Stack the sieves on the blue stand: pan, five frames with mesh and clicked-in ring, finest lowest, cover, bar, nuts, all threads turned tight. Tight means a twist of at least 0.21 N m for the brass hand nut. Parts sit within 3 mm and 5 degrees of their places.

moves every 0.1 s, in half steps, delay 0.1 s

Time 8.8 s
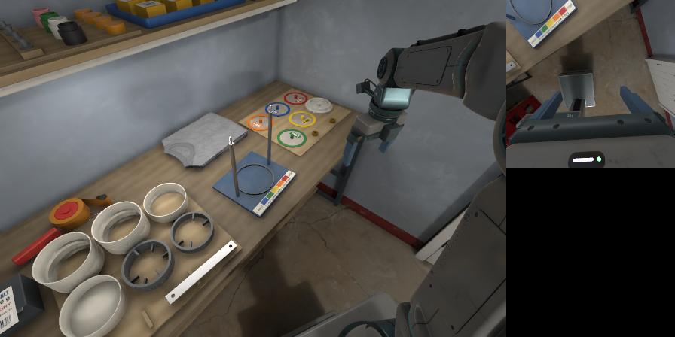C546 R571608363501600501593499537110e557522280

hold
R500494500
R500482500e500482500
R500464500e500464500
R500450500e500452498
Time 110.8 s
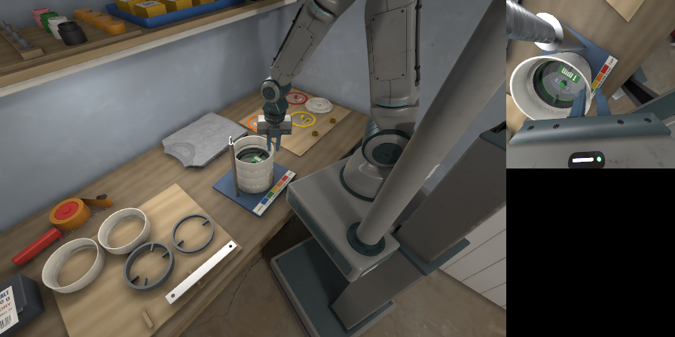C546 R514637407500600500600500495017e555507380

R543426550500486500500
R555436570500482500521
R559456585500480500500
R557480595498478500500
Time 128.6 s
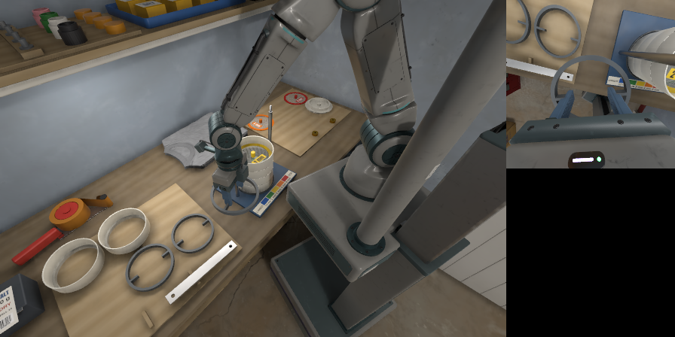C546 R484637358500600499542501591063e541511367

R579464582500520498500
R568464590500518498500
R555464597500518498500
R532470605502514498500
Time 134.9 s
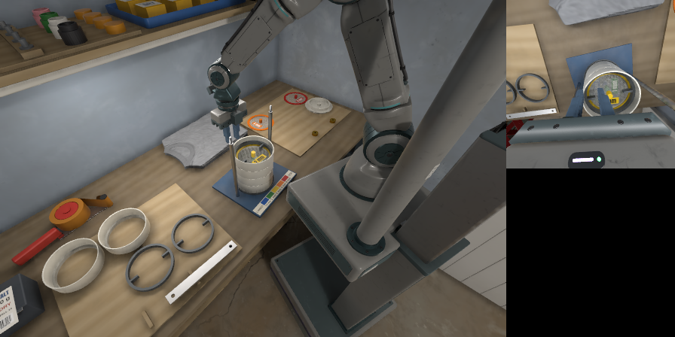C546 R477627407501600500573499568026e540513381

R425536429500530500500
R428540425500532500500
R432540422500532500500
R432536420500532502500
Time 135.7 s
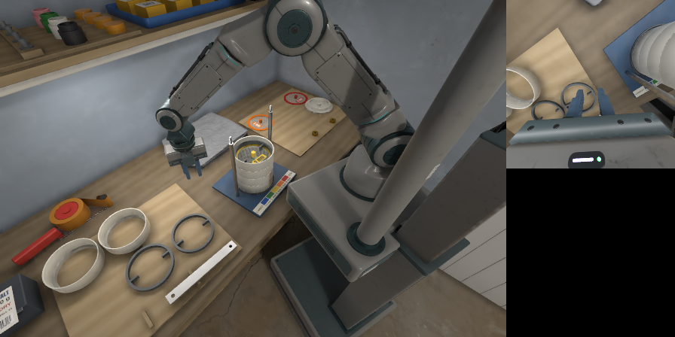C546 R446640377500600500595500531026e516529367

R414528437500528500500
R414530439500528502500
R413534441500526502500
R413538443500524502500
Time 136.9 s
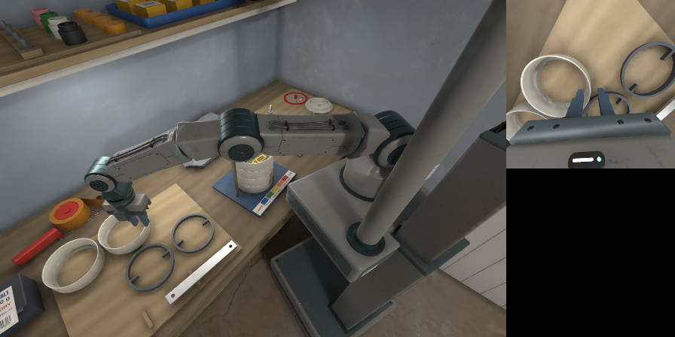C546 R406663349500600500600500494026e490581354

hold
hold
hold
R500512500
R500526500
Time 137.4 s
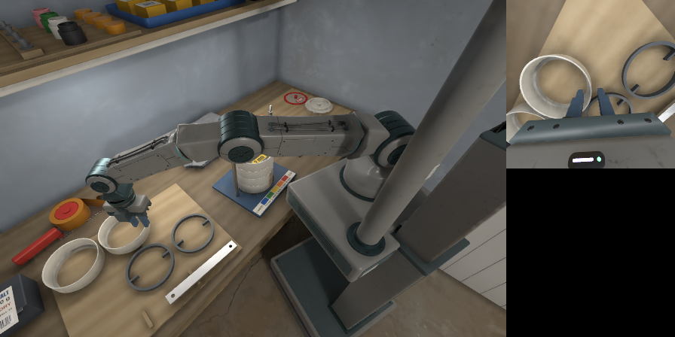C546 R405664349500600500600500494026e490581354

R500540500
R500542500
R502536500
R500524500
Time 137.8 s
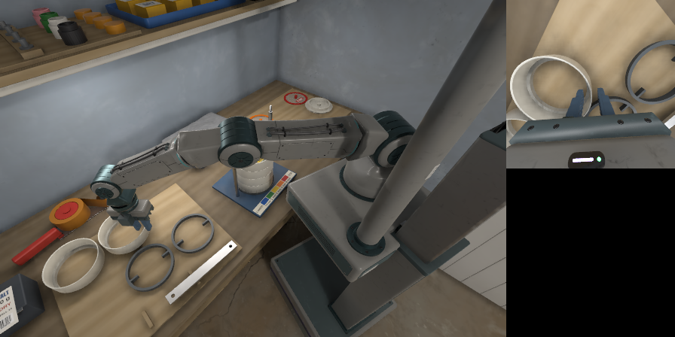C546 R405670349500600500600500494026e490586354

R500512500
R500506500
hold
R502502500500500500474
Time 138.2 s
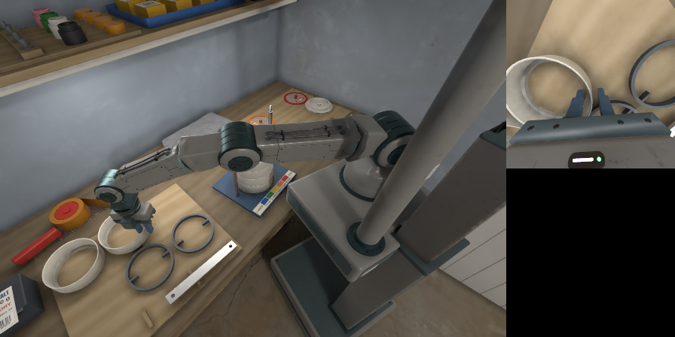C546 R405674349500600500600500494026e489589354

hold
hold
hold
hold
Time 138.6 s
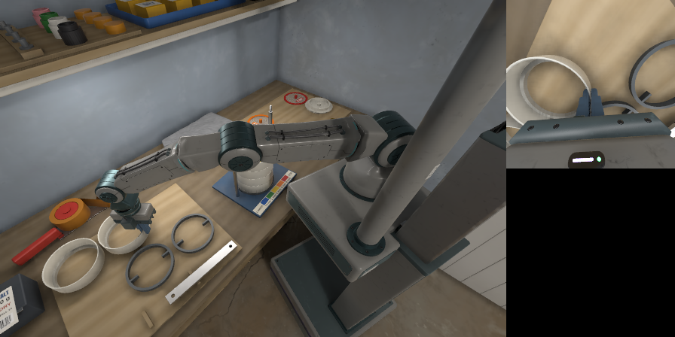C546 R405674349500600500600500495003e489589354

hold
R502478502
R506454503
R519428509
R536420515
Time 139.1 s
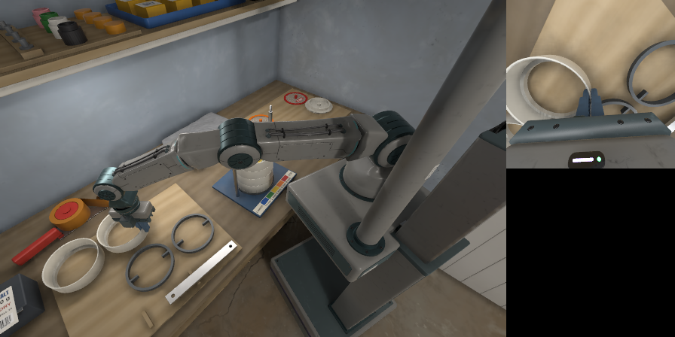C546 R406670349500600500600500494002e490585354

R557414526
R574418535
R587424542
R590432547e562384507
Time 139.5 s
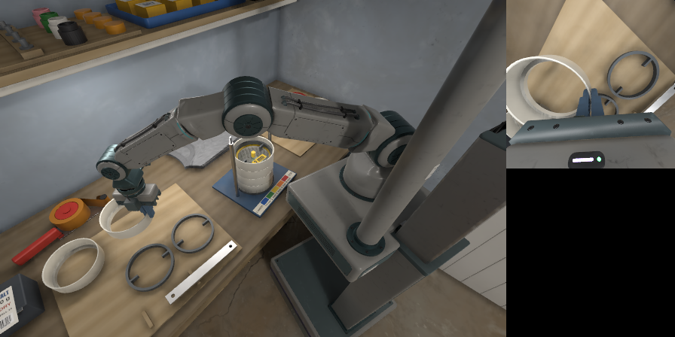C546 R416654354500600499600500494002e497559354

R590436553
R589438557
R586438563
R584440566
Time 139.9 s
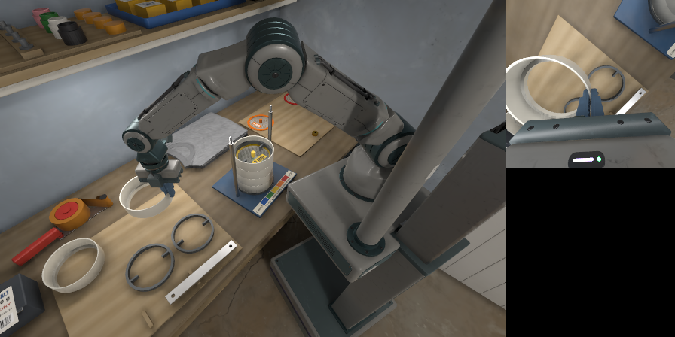C546 R434641364499600500600501495002e510537357

R579442572
R576444575
R576446579
R575452581
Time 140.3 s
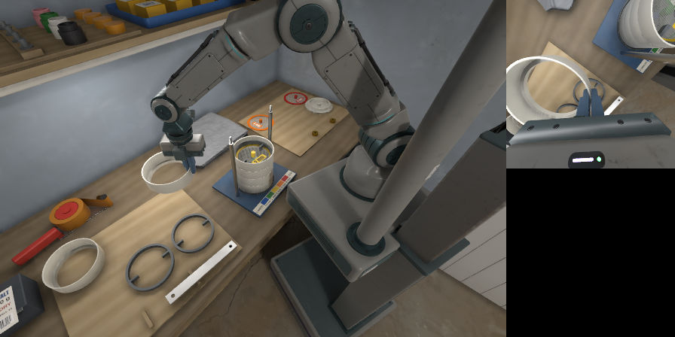C546 R450629378500600500600500495002e523523363

R577458583
R581464584
R586470581
R588474577
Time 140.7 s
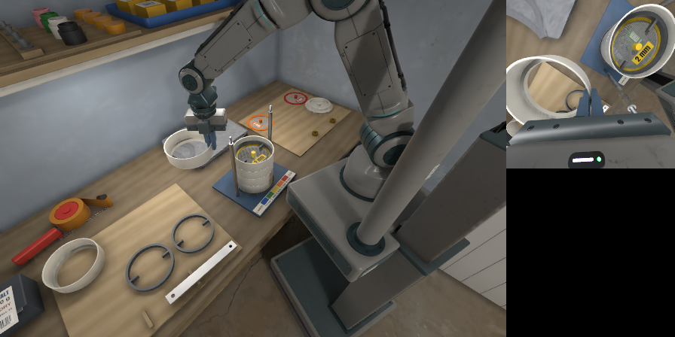C546 R466621394500600500600500494002e536514370

R593480572
R598486566
R606494551
R610502534
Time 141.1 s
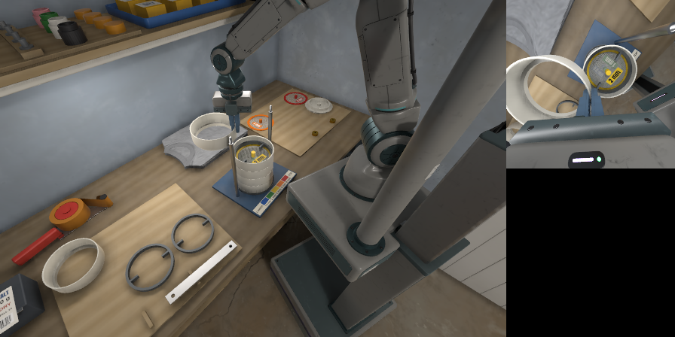C546 R485617409500600500600500494002e549508374

R606516507
R597528485
R576538474
R554542473
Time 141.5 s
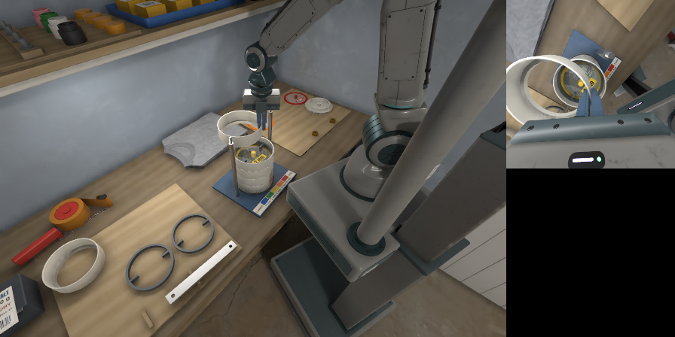C546 R506620411500600500600500494002e562504374

R531540480
R514532488
R505518497
hold
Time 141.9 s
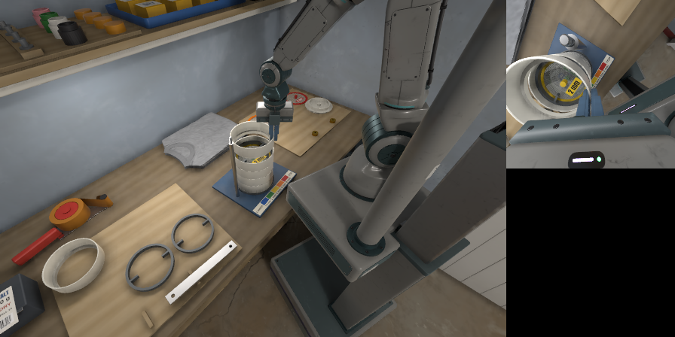C546 R514628407500600500600500494002e563504374

hold
R500500500
hold
R500502500
R500506500
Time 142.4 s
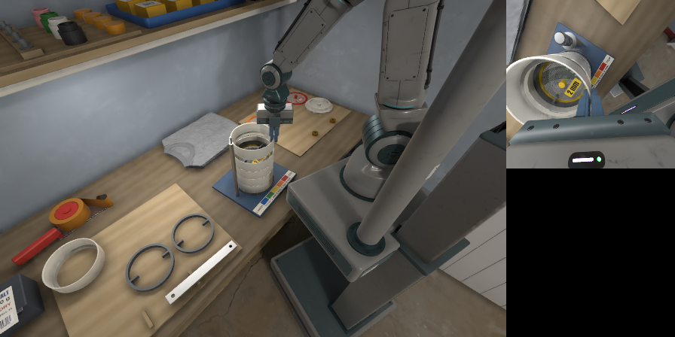C546 R514629407500600500600500494002e562504374

R498510500
R498512500
R500512500
R500512500
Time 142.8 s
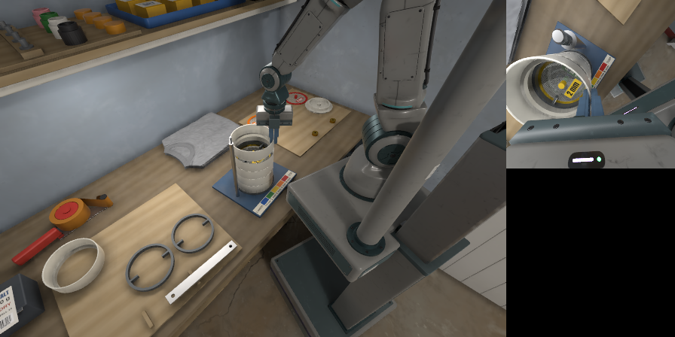C546 R514630407501600500600499494002e560504375

R500512500
R500510500
R500510500
hold
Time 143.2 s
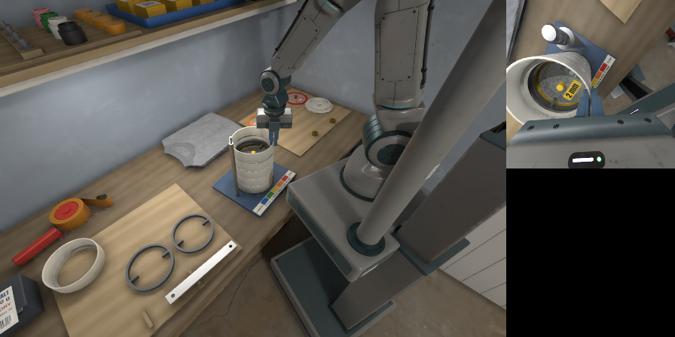C546 R514633407501600500600499494002e558505375

hold
hold
R500500498500500500515
hold
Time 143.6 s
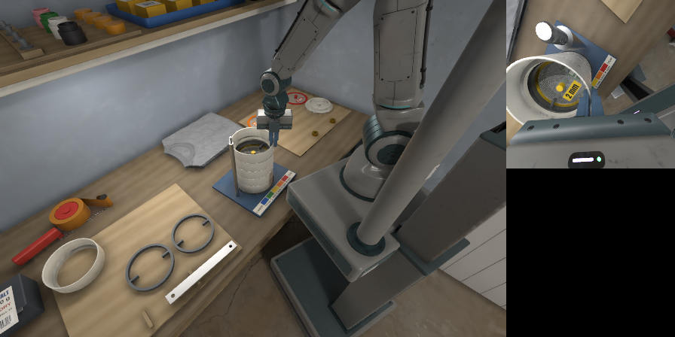C546 R514634407500600500600500494002e558505375

hold
hold
R500496502
R500478502
R504454503
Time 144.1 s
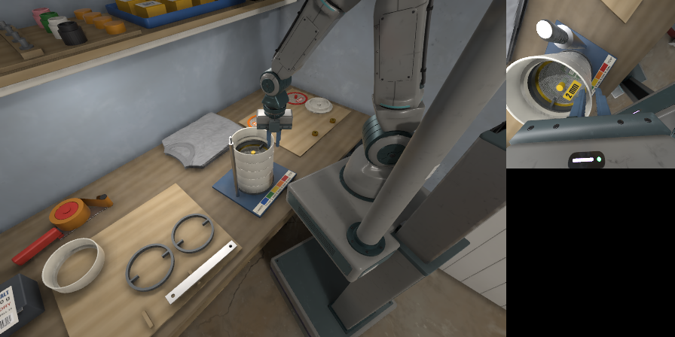C546 R514633407500600500600500494017e558505375

R514434512
R528428528
R547440555
R560460577500500500521
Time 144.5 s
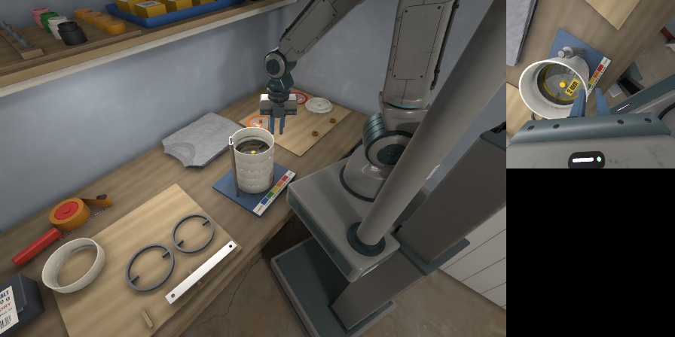C546 R518620411500600500600500494017e569503373

R566494592
R564522594500498500500
R557552585500494500500
R552570578500490500500
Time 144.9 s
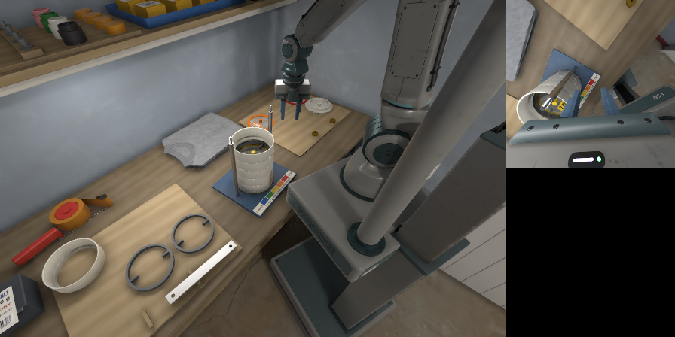C546 R531620429499600500600501495038e572502376

R544584573500482498500e416528567
R532588573502474500500e418538581
R513586579502468500500
R496580586502466500500
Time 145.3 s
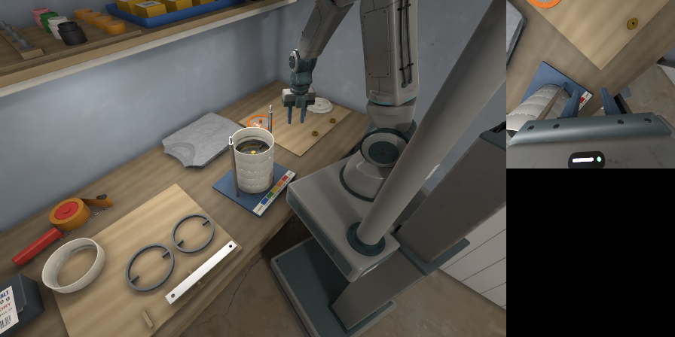C546 R539637444500600499600500509038e557508389

R477570594502462500500
R462560596502460502500
R452548598500458502500
R448542600500458500500
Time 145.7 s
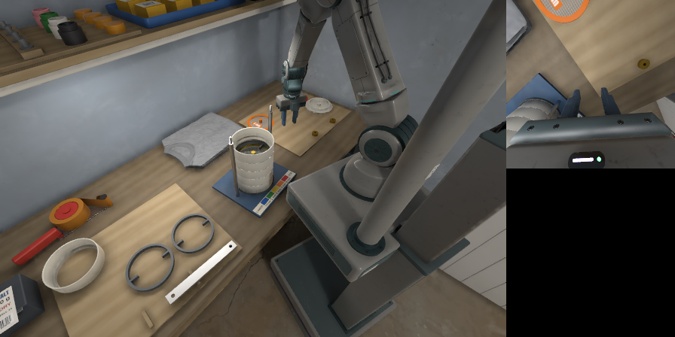C546 R534651462500600500594500535038e547520409

R442538599502460500500
R438536596502460502500
R438534598502462502500
R438534598502464500500
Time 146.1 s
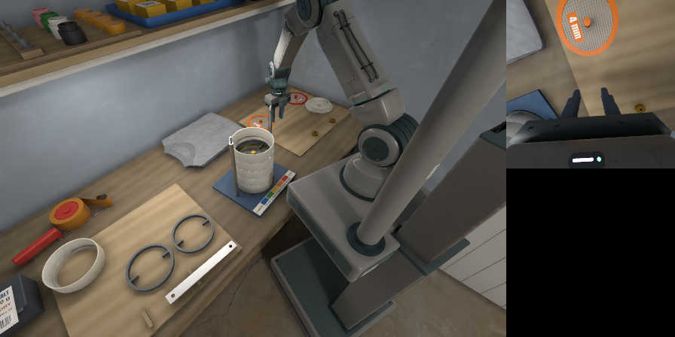C546 R523658483500600499580500560038e541533424

R439536590502468500500
R444534583500474502500
R450534570500480502500
R460532557502486500500
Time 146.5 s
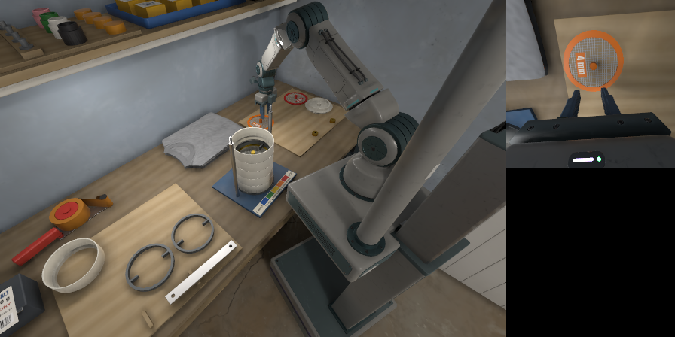C546 R512666501500600499566501575038e537550436

R471530536502492500500
R485524520
R495514509
hold
